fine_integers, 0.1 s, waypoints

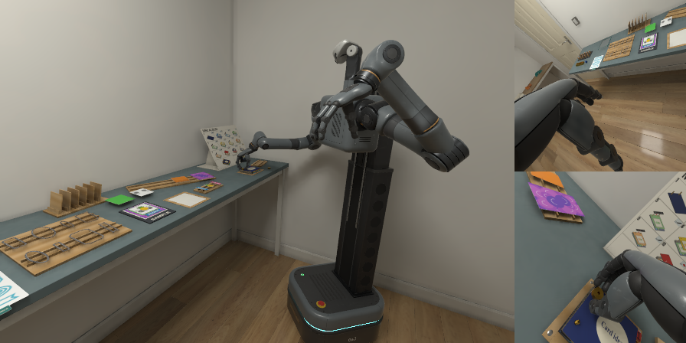R 445 -489 837, 0 1 -100, 86 -51 -1, 24, tips 17 27 123, 25 67 125, 6 68 125, -13 40 64. L 386 467 1176, 0 0 -100, -100 0 0, 96, tips 17 13 122, 29 -106 123, 6 -107 125, -18 -107 121. Base. Camera 764 1084 1257, -25 -93 -27, -97 25 3
44458,-48866,83673,-27185,-15552,-76,2413,1676,2687,12310,2537,6748,12505,560,6751,12473,-1315,4005,6396,38604,46742,117550,-22212,22215,0,9600,1687,1270,12194,2906,-10602,12347,560,-10695,12458,-1799,-10700,12100,0,0,0

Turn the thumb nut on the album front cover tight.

44464,-48863,83414,-27205,-15356,-110,1480,1637,3098,12322,2437,6148,12450,560,6226,12458,-1331,3993,6619,38598,46754,117493,-22213,22211,-4,9600,1687,1270,12194,2906,-10602,12347,560,-10694,12458,-1799,-10700,12100,-1,0,0
